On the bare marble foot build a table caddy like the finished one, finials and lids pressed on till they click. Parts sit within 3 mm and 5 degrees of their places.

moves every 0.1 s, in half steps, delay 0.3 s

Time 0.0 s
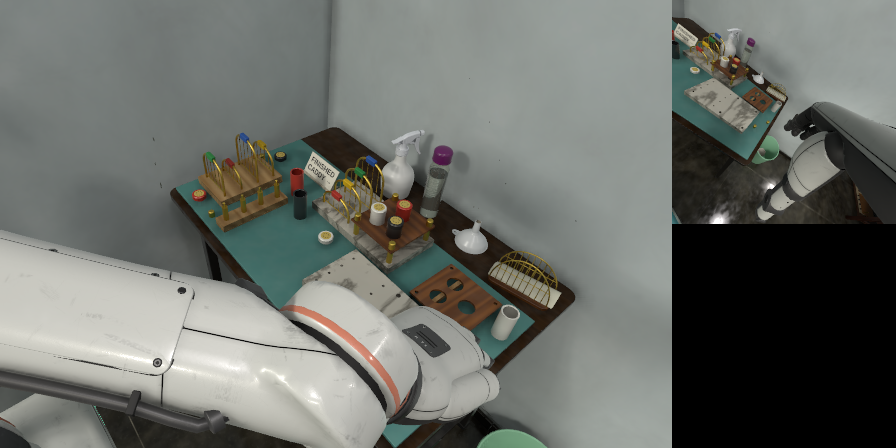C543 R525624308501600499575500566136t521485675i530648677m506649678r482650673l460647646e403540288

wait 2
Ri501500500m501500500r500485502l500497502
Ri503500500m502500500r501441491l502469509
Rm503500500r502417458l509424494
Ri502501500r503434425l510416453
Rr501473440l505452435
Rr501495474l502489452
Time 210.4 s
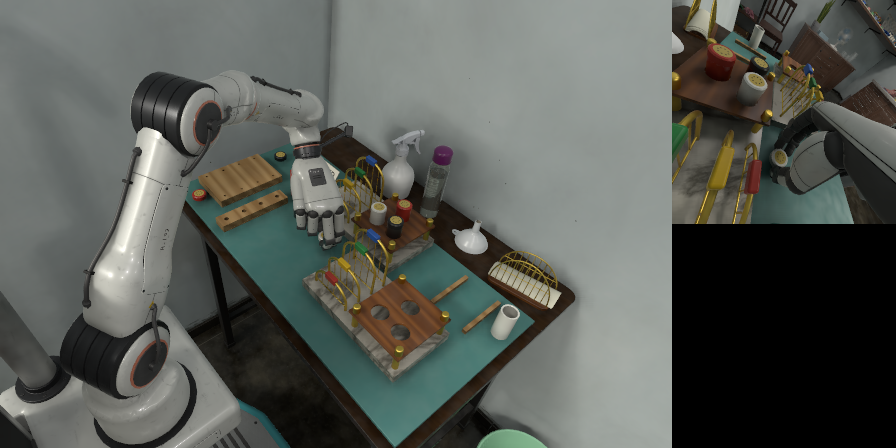C543 R506692445500600498532498405028t521540677i534591678m509589678r486557587l470557578e452584392

Rt502515496r499501496l500501497
hold
Rr500502498l500501498
hold
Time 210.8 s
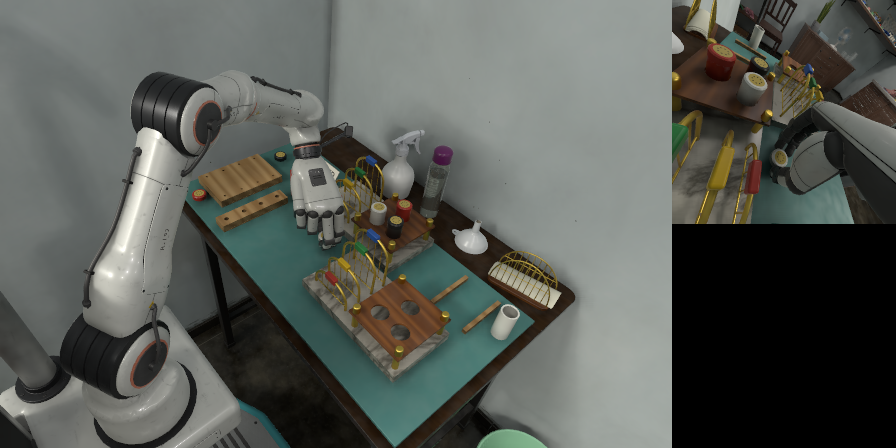C543 R506693445500600498532498405028t521540677i534591678m508589677r486558582l469558574e452584392

Rt502516496i499490498m500494498r500502499
Rr499502499
hold
Rt502518495
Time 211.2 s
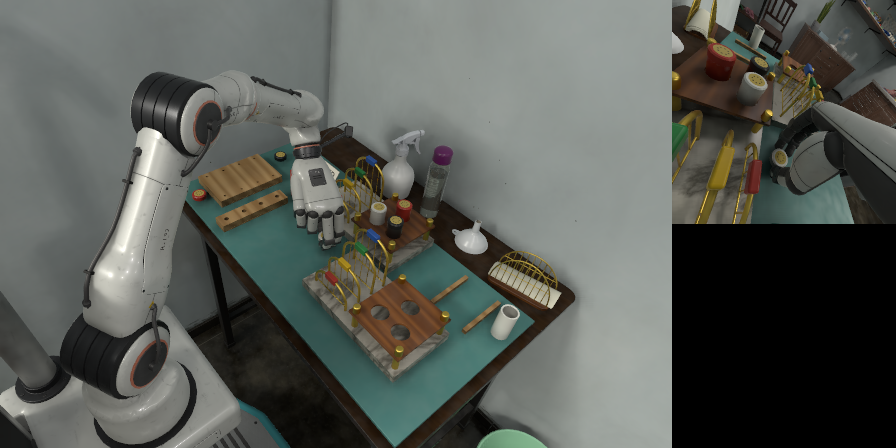C543 R506693445500600498532498405028t521540677i534591678m508589677r486560580l469559572e452584392

Rm500493497
R500494497
R500480497i498489497
R498458499
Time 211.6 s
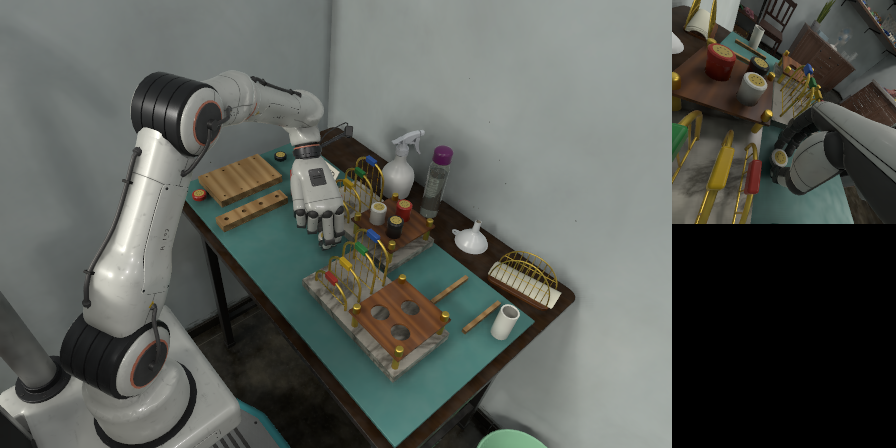C543 R506692445500600498532498405028t521541676i534591679m508589678r485561579l469559572e452584392

R498434499
R505420497
R519416492500494500500
R537420486500486500500
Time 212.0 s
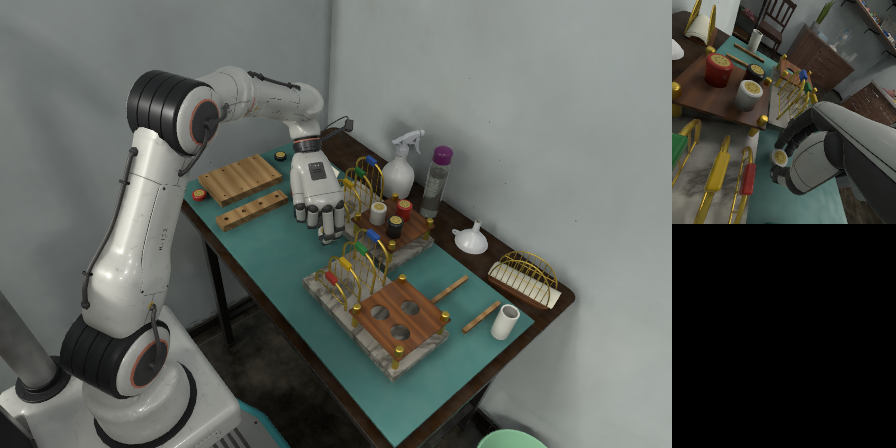C543 R506684445500600499532499405028t521541676i534591679m509589677r485561579l469559572e450582389

R561434474500478500500
R584450464500470500500
R593466459498466499500
R592472458500464497500
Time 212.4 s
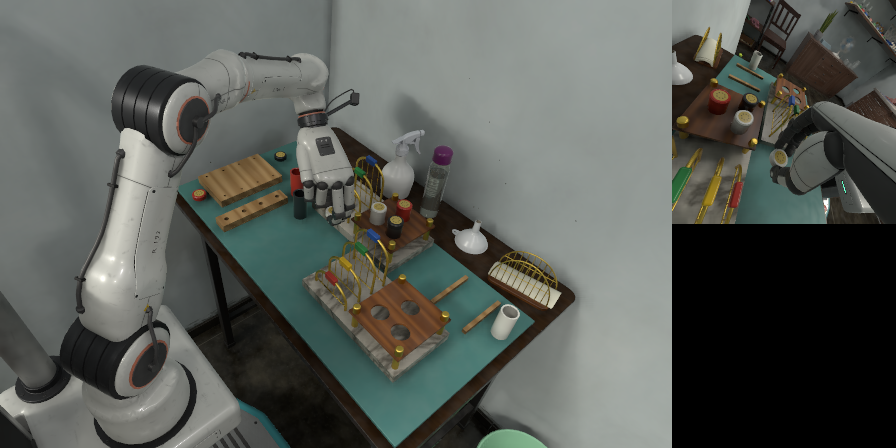C543 R514668442500600499541499409028t521541676i534591679m509589677r485561579l469559572e450577382

R589478455501464498500
R587480454501464498500
R585484453500464497500
R581486452500464497500
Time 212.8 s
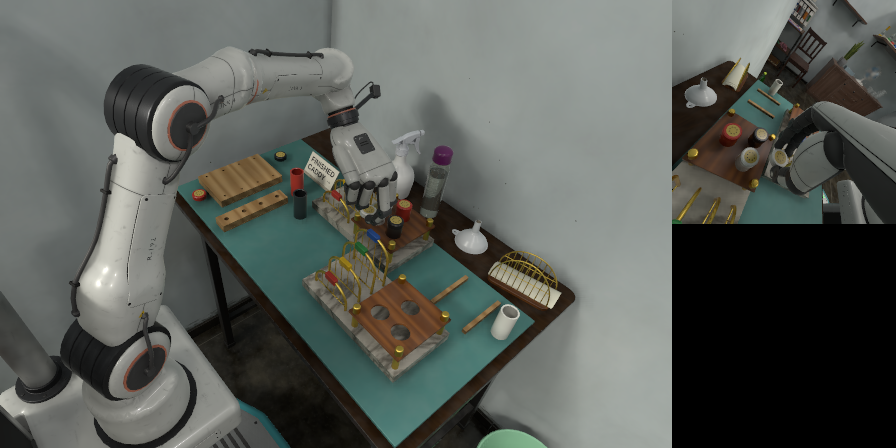C543 R533662433500600499563499423028t521541676i534591679m509589677r485561579l469559572e451574374

R581490449501464496500
R579490448502464497500
R576492445502462497500
R573494446502462497500
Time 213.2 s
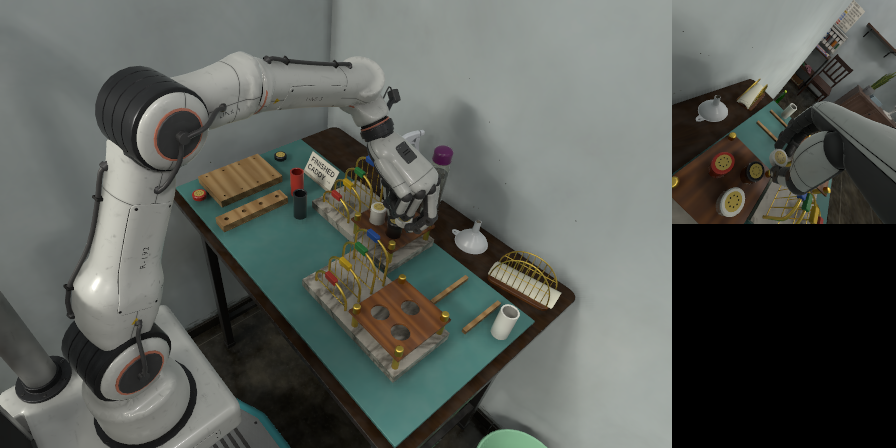C543 R551659423500600498582499443028t521541676i534591679m509589677r485561579l469559572e452571366

R568498446501466496500
R567498443501466496500
R564500444502464497500
R562502440502464497500
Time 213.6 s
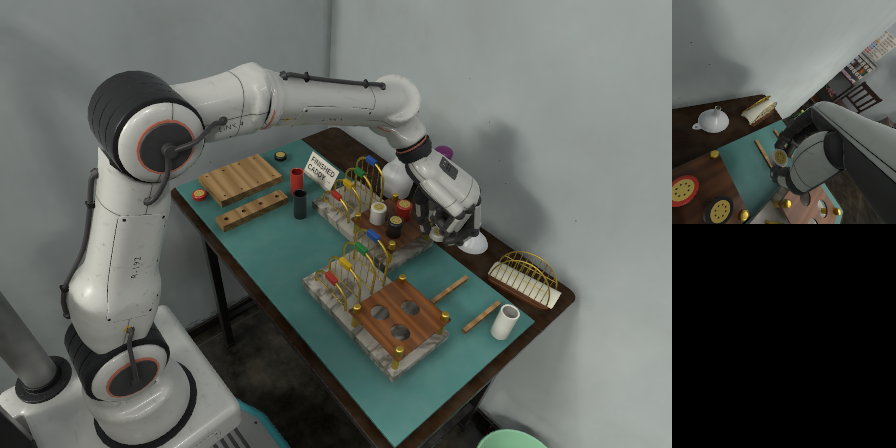C543 R568658412501600499595499468028t521541676i534591679m509589677r485561579l469559572e454570359

R561506438502464497500
R559508437502464497500
R555510436502464497500
R551514438502466497500t501517496i498488496m500494498
